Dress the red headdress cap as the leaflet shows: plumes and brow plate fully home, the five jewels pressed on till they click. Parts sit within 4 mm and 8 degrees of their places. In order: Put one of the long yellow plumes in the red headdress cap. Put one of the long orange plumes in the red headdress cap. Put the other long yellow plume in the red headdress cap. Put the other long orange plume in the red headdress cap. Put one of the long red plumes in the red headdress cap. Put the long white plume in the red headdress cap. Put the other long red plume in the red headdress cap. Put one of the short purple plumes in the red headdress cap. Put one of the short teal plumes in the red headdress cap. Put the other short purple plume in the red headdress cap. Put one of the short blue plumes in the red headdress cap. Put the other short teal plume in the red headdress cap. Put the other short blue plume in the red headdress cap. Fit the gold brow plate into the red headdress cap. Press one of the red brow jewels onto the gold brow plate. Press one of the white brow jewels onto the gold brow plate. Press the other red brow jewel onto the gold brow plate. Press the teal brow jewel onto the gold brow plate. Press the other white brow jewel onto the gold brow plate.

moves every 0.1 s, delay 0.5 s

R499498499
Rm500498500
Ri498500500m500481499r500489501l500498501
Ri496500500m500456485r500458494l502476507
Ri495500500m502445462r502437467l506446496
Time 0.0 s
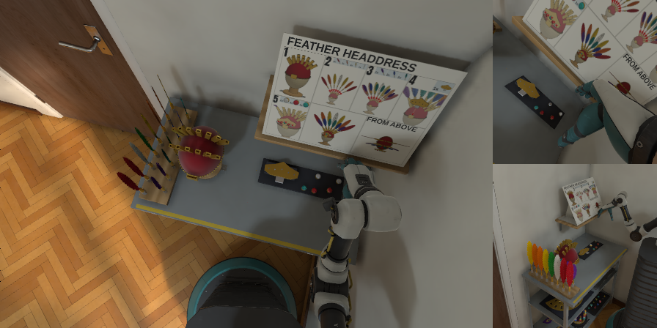C574 R571715297500600500505500600096t515488623i521606624m504606625r487607622l472604602e560730228

Rm502460457r503450448l507440468
Ri498500500m502483470l505463455
Rl501489465
Rm500499494l500500486
Rt500501500i500499500m500500495r500501495l500501494
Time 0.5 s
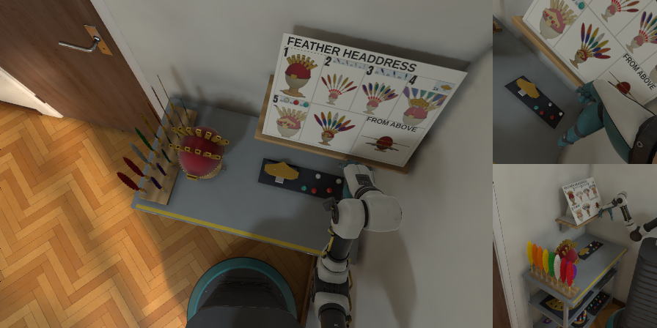C574 R571715297500600500505500600080t515488623i517606624m504560608r488561613l474576609e560730228

R501501499501501500500t500512501i500489501
R505504498502503500500t500515501i500487501
R509507498502504500500t500515501i500485501
R510508498502505500500t500513500i500486500
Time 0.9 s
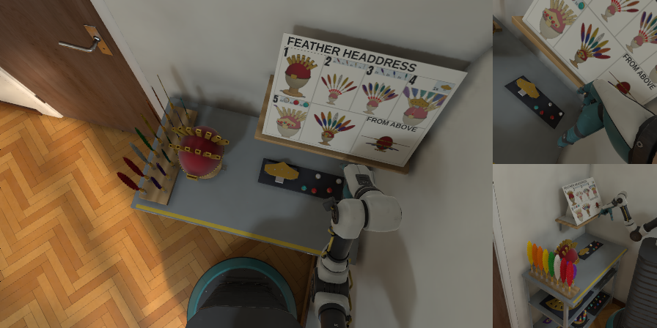C574 R571715297500600500505500600071t515488623i515605624m506543577r490539570l478538562e560730228

R510507498502505500500t500514500i500487500
R510507498503505500500t500513500i500488500
R510508498503504500500t500511500i500488500
R510508498502504500500t500509500i500488500
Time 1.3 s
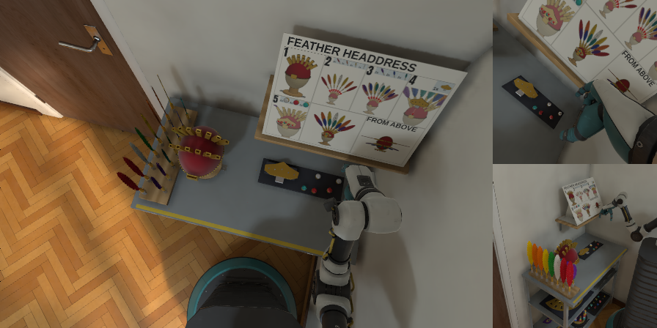C574 R574717297500600502509498600050t515502624i515591625m506543574r490540566l479539560e563732225

R510508498502505499500t500508500i500495500
R510507498503505500500t500504500i500495500
R507505498502503500500t500503500i499497500
Ri500498500
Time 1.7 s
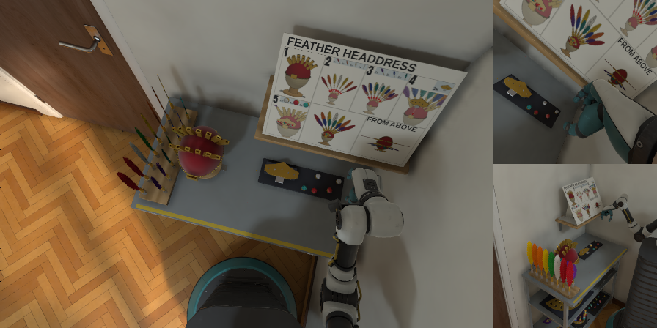C574 R579721296500600505516495599026t515518625i516575625m506543574r490540566l479539560e568734219

Rt500507499i500494499m500500499r500500498l500500499
Rt500503499i500497499m500501500r500500499
Rt500506499i500493499m500500499r500500499
Rt500498501i500503501m500500501r500500501l500500501
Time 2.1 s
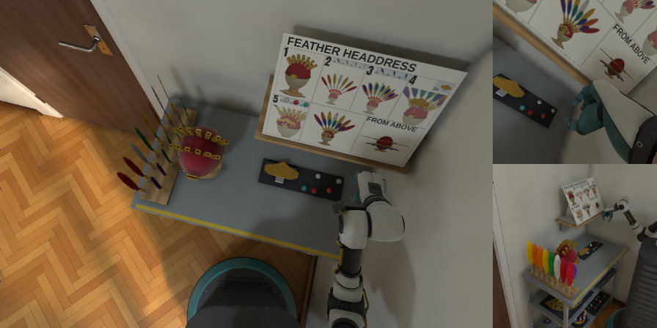C574 R583725296500600508522492597015t515525625i515567626m506543574r490540566l479539560e573735213

Rt500498501
R498497499
hold
Ri499500500
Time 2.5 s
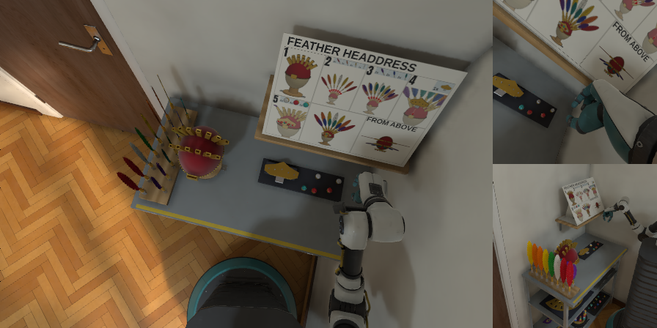C574 R583725296500600508522492597007t515531624i516561625m506544573r490540565l478539559e572735213

hold
hold
R499496499
R499489499e503491498
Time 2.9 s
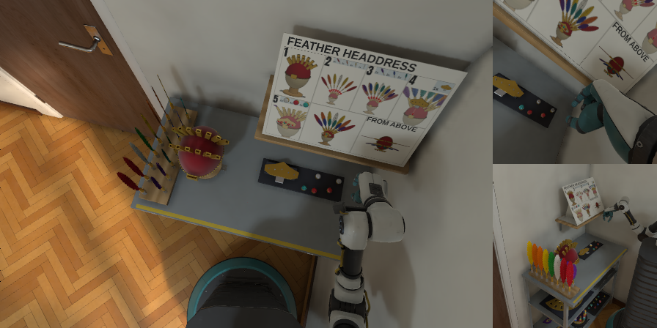C574 R583725296500600508522492597011t515528625i516566626m506544574r490540566l478539560e572735213

R499480499e502482497
R499473499e502475498
R498473499e501476499
R498476499e501477499
R499478500e502478497
R499482500e502480495
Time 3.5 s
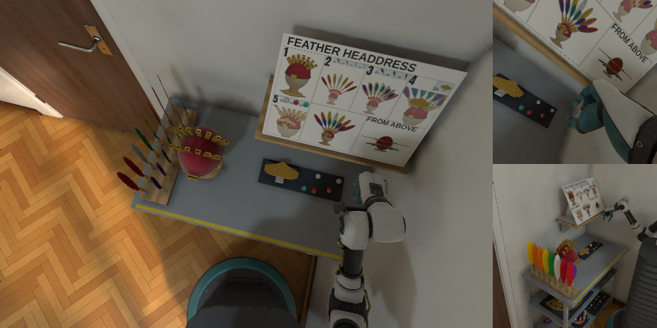C574 R583722296500600508522492597012t515528625i515565626m506544574r490540566l478539560e572731214

R499488499e501484493
hold
hold
hold
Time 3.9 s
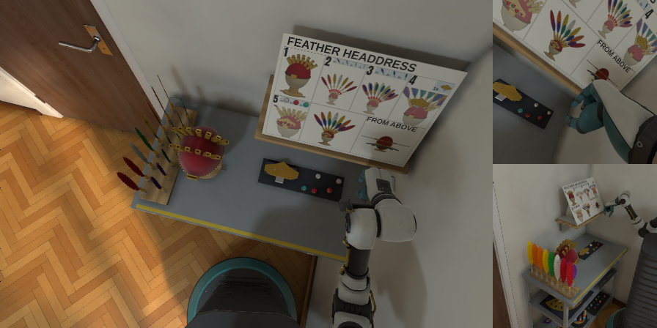C574 R583710296500600508522492597012t515528625i515565626m506544574r490540566l478539560e572721214

hold
hold
B500501500
B501505500
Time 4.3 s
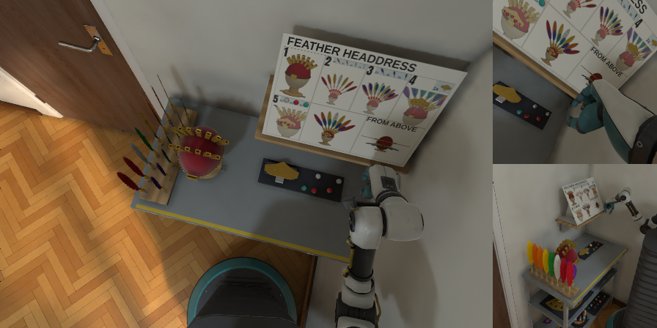C574 R583707296500600508522492597012t515528625i515565626m506544574r490540566l478539560e572717212

B503511500
B504519500
B506526501
R495497501 B507532501
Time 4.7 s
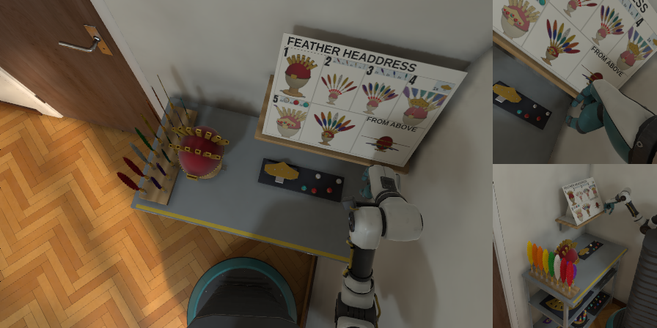C574 R583707296500600508522492597012t515528625i515565626m506544574r490540566l478539560e571717213

B508538501
B510544501
B511549501
B512553501
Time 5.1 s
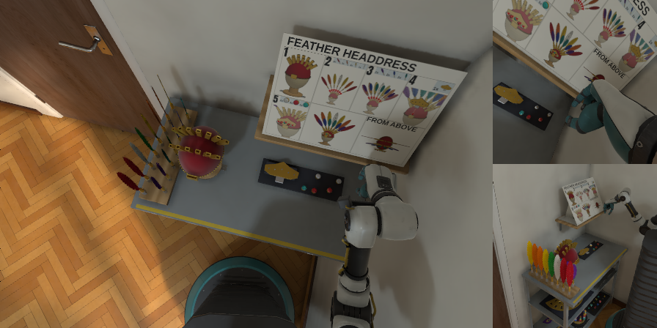C574 R578707297500600508522492597012t515528625i515565626m506544574r490540566l478539560e563717215

B513558501
B514562501
B514566502
B515568502
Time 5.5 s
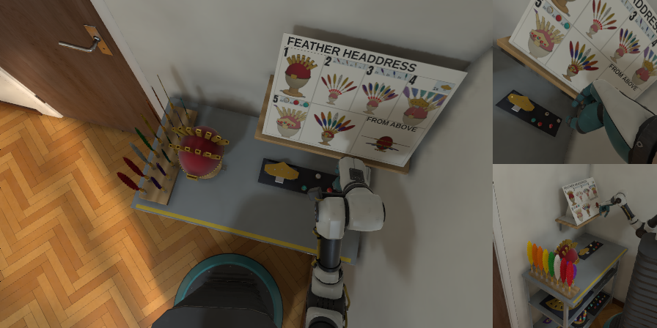C574 R560707302500600508521492597012t515528625i515565626m506544574r490540566l478539560e545717220

B515569502
B516570501
B516571501
B515570501
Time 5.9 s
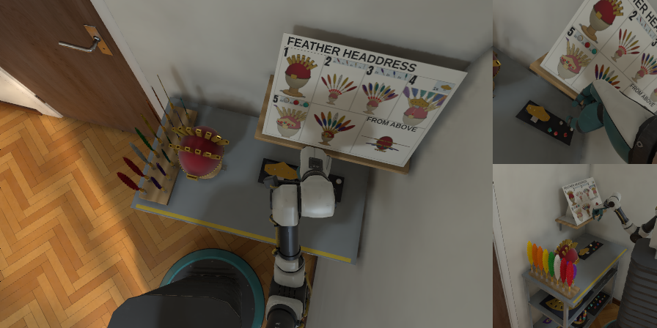C574 R530707310500600508521492597012t515528625i515565626m506544574r490540566l478539560e519717228

B515570502
B515567502
B515565501
B514564501
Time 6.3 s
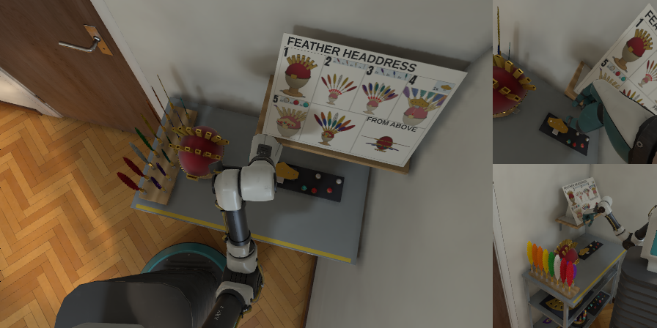C574 R499707319500600508521492598012t515528625i515565626m506544574r490540566l478539560e489717236

B513559502
B512555502
B511551501
B510546501
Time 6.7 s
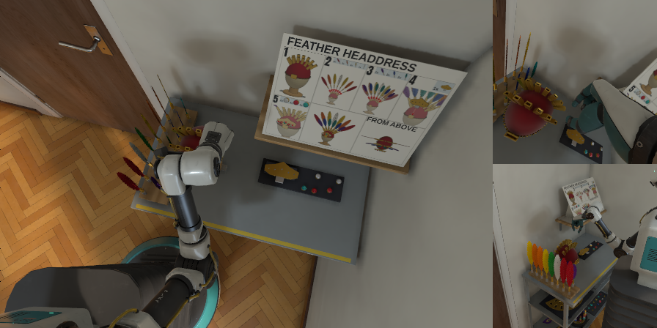C574 R473707326500600508520492598012t515528625i515565626m506544574r490540566l478539560e460717244

B509539501
B508534500
B506527500
B504520501
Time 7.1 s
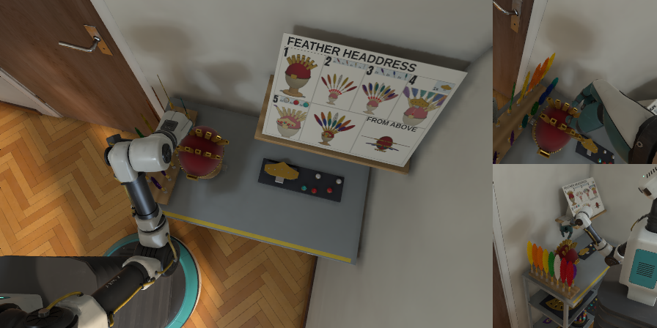C574 R447707333500600508520492598012t515528625i515565626m506544574r490540566l478539560e436717250

B503514501
B502507500
hold
hold
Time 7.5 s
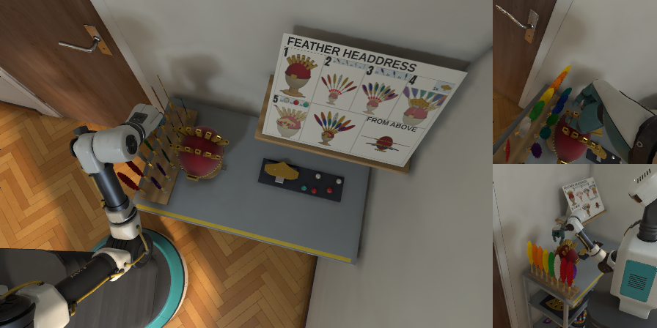C574 R429707338500600508520492598012t515528625i515565626m506544574r490540566l478539560e421717254

R501499503500504501500
R500499508500508503500
R499499514500511504500
R500500517499514505500
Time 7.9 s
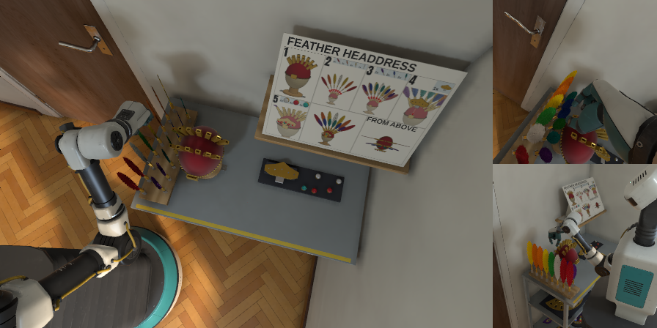C574 R425707339500600508520492598012t515528625i515565626m506544574r490540566l478539560e417717255

R503500519499516505500
R504501520499517505500
R504500520500517504500
R503500521500517504500
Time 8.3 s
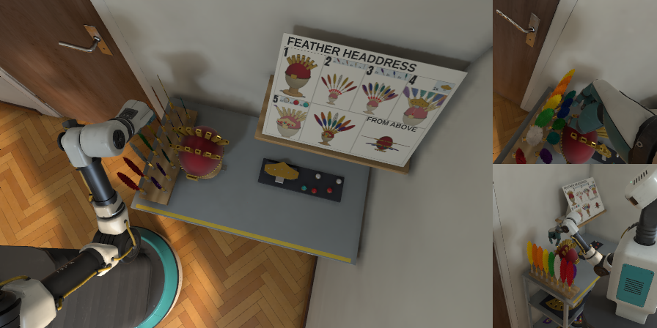C574 R427707341497600508527493596012t515528625i515565626m506544574r490540566l478539560e413716259

R502500522500518503500
R502499522500518502500
R502499522500518502500
R502500523500518502500
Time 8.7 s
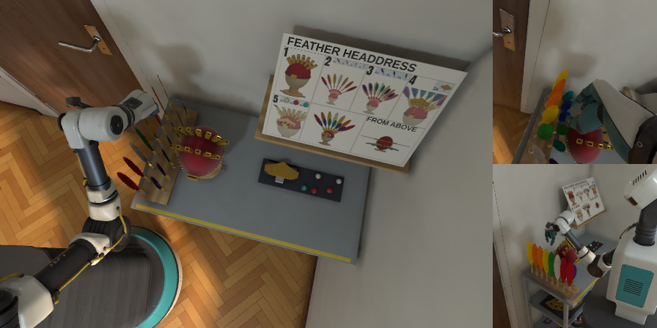C574 R428708351491599508553498585012t515528625i515565626m506544574r490540566l478539560e407713267

R503500524501518500500
R503499525501518499500
R502499525502518498500
R501500526503516497500
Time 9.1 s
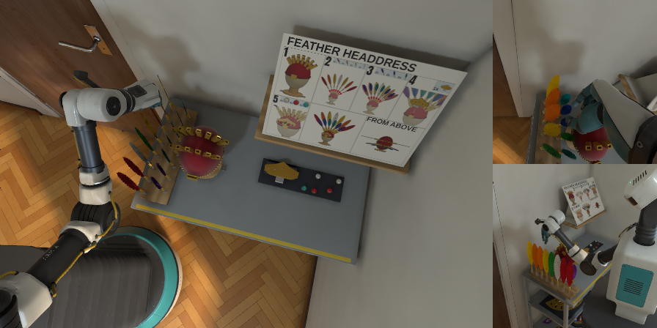C574 R429709360489599510571501570012t515528625i515565626m506544574r490540566l478539560e401707276

R502502526504514497500
R502504524504511497500
R502507519504507498500
R501509512504503499500
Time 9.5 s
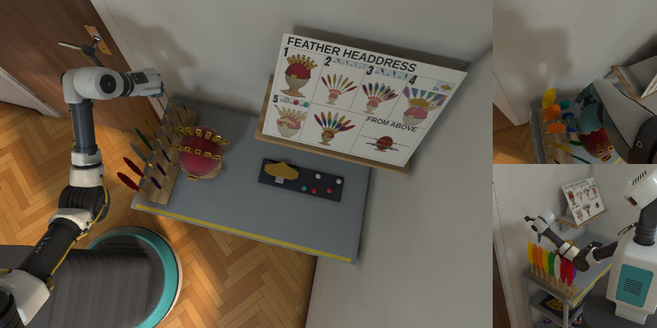C574 R431709371491599513587501549012t515528625i515565626m506544574r490540566l478539560e396698284

R500506504
hold
hold
hold
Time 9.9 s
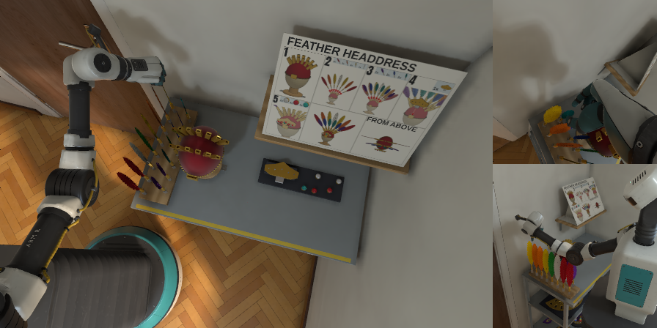C574 R433712384498598520595496530012t515528625i515565626m506544574r490540566l478539560e394689291

hold
hold
R498505501
R497511503
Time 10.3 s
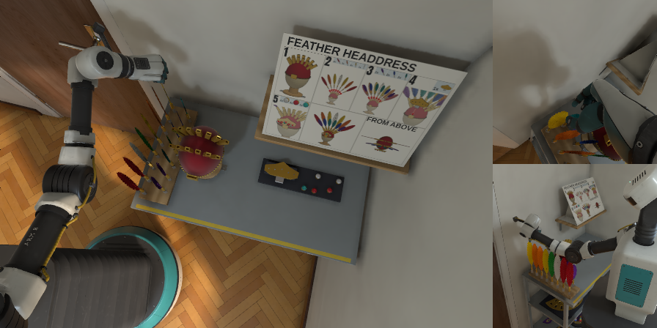C574 R433714385499598522595495530012t515528625i515565626m506544574r490540566l478539560e394689291

R497514503
R497514503500499499500
R498512502
R498508501
R499503500
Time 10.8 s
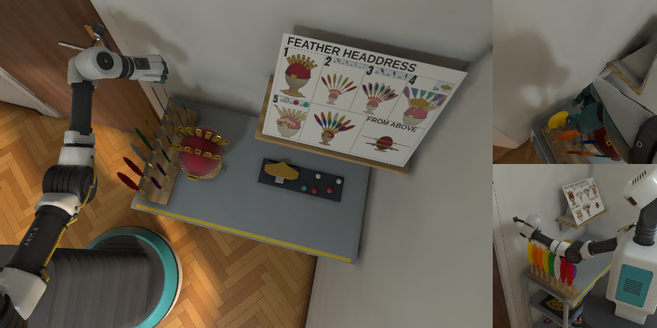C574 R433716386498598522595495530012t515528625i515565626m506544574r490540566l478539560e394689291

hold
hold
Rt500506500i501494500
hold
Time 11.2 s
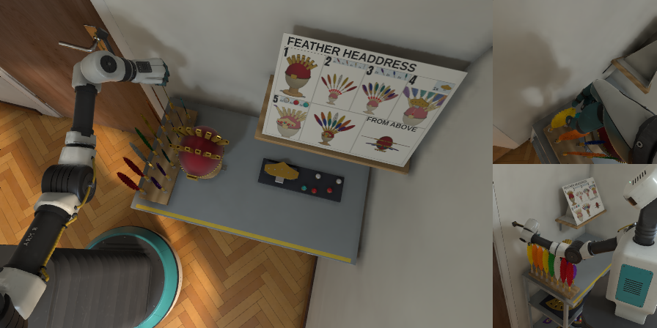C574 R432723388499598522595494530012t515528625i515565626m506544574r490540566l478539560e394689291

Rt500506500i501493500
Rt500505500i501494500
Rt500505500i501494500
Rt500505500i501493500
Rt499505499
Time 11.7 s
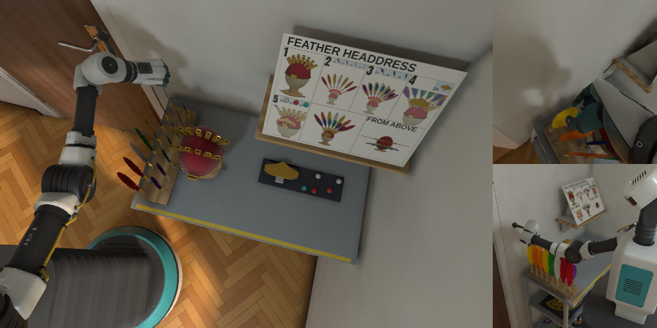C574 R432723388499598522595494530007t515531625i515563626m506543574r490540566l478539560e394689291

hold
Rt500505498i500494498m500500499r500500499l501500499
Rt501509497i501490496m500500497r500500497l501500497
Rt502512496i502487495
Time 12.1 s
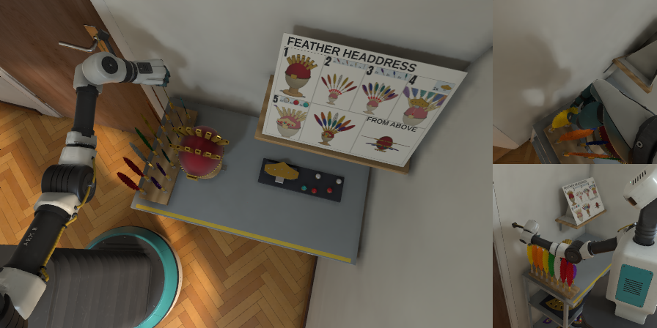C574 R432723388499598522595494530000t515538625i517554626m506543574r490540566l478539560e394689291

Ri502489496m500500497r500500497l501500497
Ri502489496m500500497r500500497l501500497
Rm500500497r500500497
R498497498m500500497r500500497l500500498
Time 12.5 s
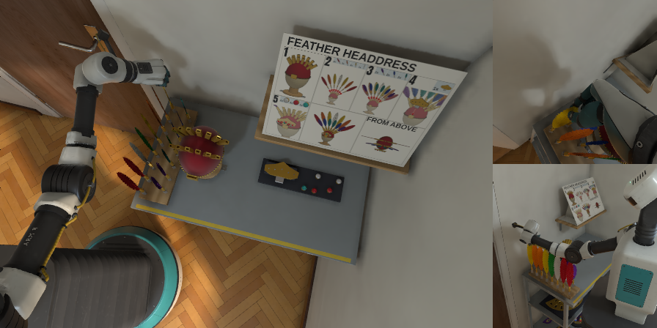C574 R432723388499598522595494530000t515539624i516553626m506544574r490540566l479539559e394689291

Rm500500497r500500497l500500498
hold
Rm500500497r500501498l500501498
hold
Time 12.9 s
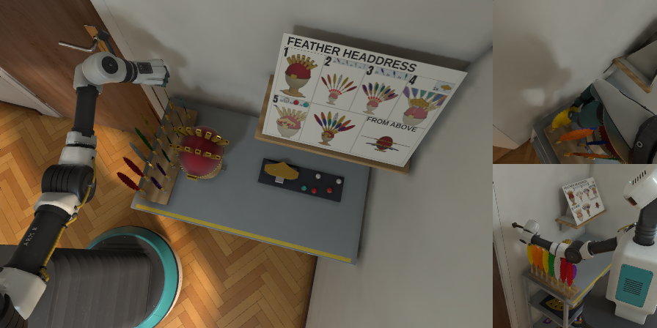C574 R432723388499598522595494530000t515539624i517552626m506544570r490540561l479539555e394689291

R499495499
R499488499500501501500m500501498r499501499l500501499
R499483499
R499482498
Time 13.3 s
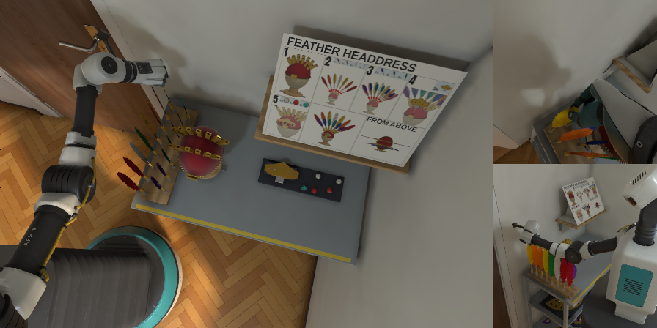C574 R432723388499598522595494530000t515539624i517552626m506544565r491540558l479540552e393689291

R500482498r500502499l500501499
R502482498
R506482498501500499500
R510479497
R517475496503498499500
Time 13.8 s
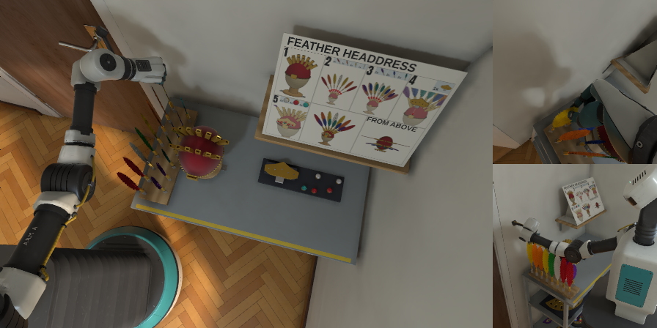C574 R432719388498598522595495530000t515539624i517552626m506545563r490541557l478541551e394688291

R525471495506494499500
R531468491506489500500
R535466486504485502500
R534467481502483503500
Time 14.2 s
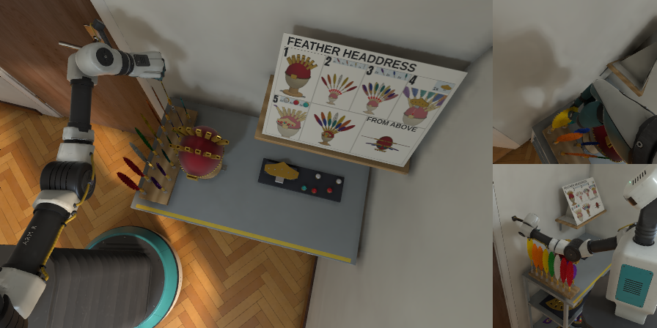C574 R434712387499597522595494530000t515539624i517552626m506545563r490543556l478542550e395686292

R532469478500482502500
R531470475499482502500
R529471474499482503500
R529470471499482503500
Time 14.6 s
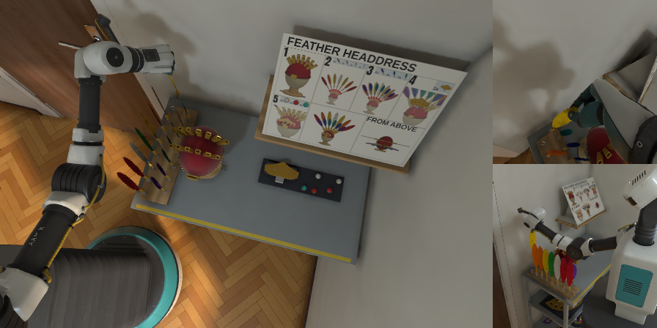C574 R446699385496596529591492540000t515539624i517552626m506545563r490543556l478542550e406688289

R528470470500482503500
R528470468501483503500
R529469466502483504500
R527469465503484505500
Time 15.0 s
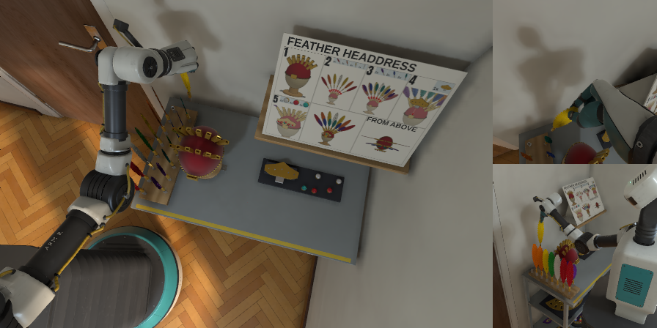C574 R460687376485595526578495563000t515539624i517552626m506545563r490543556l478542550e425686284

R526470464503486506500
R525473464503489507500
R523476463503491508500
R520483465503493507500
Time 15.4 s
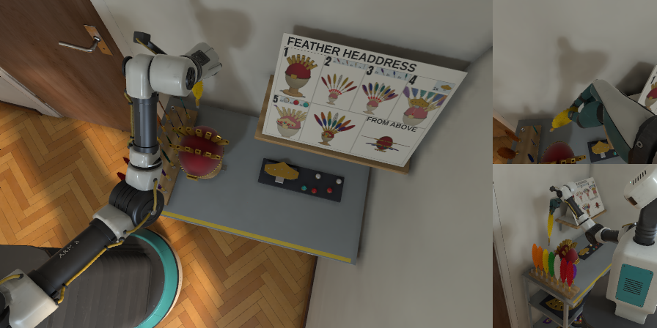C574 R473675362475595521559497581000t515539624i517552626m506545563r490543556l478542550e445679274

R516491469502496506500
R511501477
R506508486500501500500
R501508493
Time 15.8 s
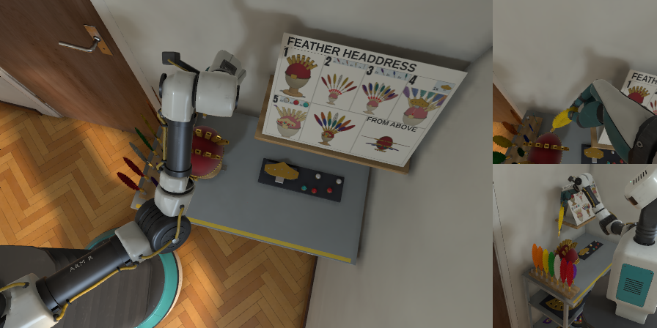C574 R484664347463591519542498591000t515539624i517552626m506545563r490543556l478542550e461669259

R499503498500501500500
hold
R498499500t503512496
hold
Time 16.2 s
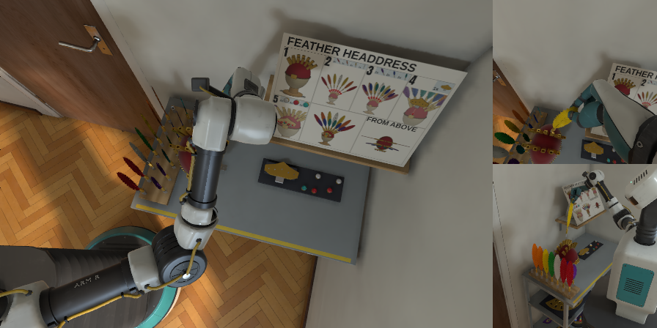C574 R491662336456588519537499593000t515539624i517552626m506545563r490543556l478542550e469664244

hold
hold
R499499499
R499500501500501500500
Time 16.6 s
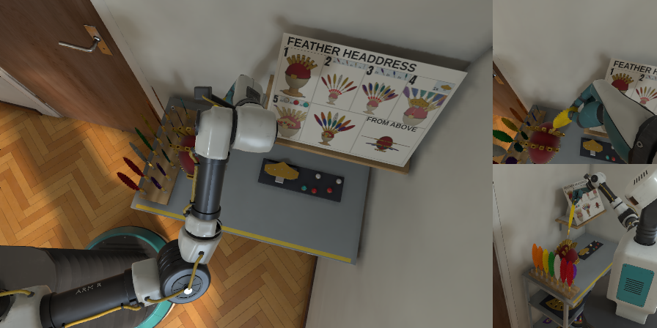C574 R491664335457588519539498592000t515539624i517552626m506545563r490543556l478542550e469663242

R499501502500502500500
R498502502
R498502500
R498501499
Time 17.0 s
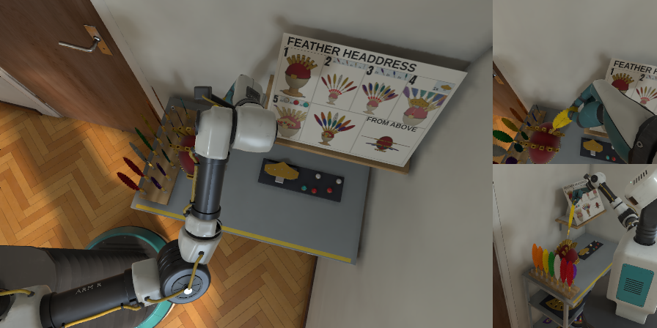C574 R491664335457588519539498592000t515539624i517552626m506545563r490543556l478542550e469663242

R498501499
R497502499500501500500
R496503499499502500500
R496504499
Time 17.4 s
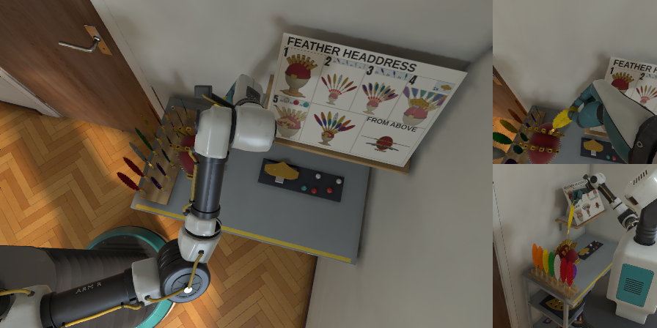C574 R491665336457588520540499592000t515539624i517552626m506545563r490543556l478542550e469664242

R496504499500502499500
R497503499
R497503498500502500500
R497504499
